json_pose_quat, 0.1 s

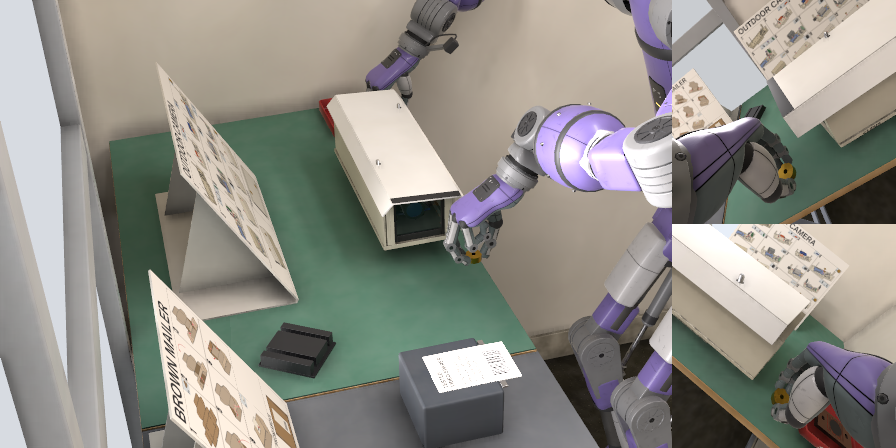R 415 -358 17, -1 0 -100, 99 11 -1, 18, tips 15 28 124, 23 62 126, 7 61 125, -11 43 55. L 419 137 18, 0 0 -100, -100 -3 0, 18, tips 15 -30 124, 23 -64 125, 7 -63 125, -10 -42 56. Base. Camera 900 1457 959, -17 -83 -53, -97 23 -6
{"right": {"position": [0.415, -0.358, 0.017], "rotation": [0.001, -0.667, -0.745, 0.004], "gripper": 0.018, "thumb": [0.015, 0.028, 0.124], "index": [0.023, 0.062, 0.126], "middle": [0.007, 0.061, 0.125], "ring": [-0.011, 0.043, 0.055]}, "left": {"position": [0.419, 0.137, 0.018], "rotation": [0.002, -0.718, 0.696, 0.000], "gripper": 0.018, "thumb": [0.015, -0.030, 0.124], "index": [0.023, -0.064, 0.125], "middle": [0.007, -0.063, 0.125], "ring": [-0.010, -0.042, 0.056]}, "base": [0.000, 0.000, 0.000]}

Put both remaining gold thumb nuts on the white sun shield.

{"right": {"position": [0.415, -0.359, 0.051], "rotation": [0.001, -0.555, -0.832, 0.005], "gripper": 0.004, "thumb": [0.016, 0.039, 0.122], "index": [0.023, 0.056, 0.123], "middle": [0.006, 0.056, 0.123], "ring": [-0.010, 0.042, 0.056]}, "left": {"position": [0.418, 0.137, 0.055], "rotation": [0.002, -0.755, 0.656, 0.001], "gripper": 0.003, "thumb": [0.016, -0.041, 0.122], "index": [0.022, -0.059, 0.123], "middle": [0.006, -0.059, 0.123]}}
